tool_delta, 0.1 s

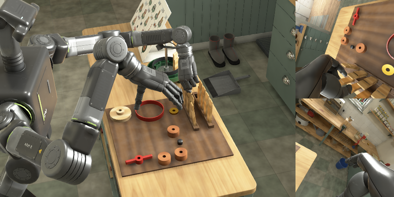R -5 843 1051, 7 100 -6, 100 -7 6, 96, tips 15 -12 123, 21 106 124, 4 106 125, -13 107 122, -28 104 102. L 129 1183 1580, 32 93 15, 17 -22 96, 12, tips 15 -28 124, 15 -66 125, 6 -43 74, -10 -40 66, -21 -39 60. Base. Camera 1357, -2 62 79, 100 4 0

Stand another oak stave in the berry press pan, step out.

L495479499509487535499t500499500i500501500m500500500r500500500l500500500 B500500500
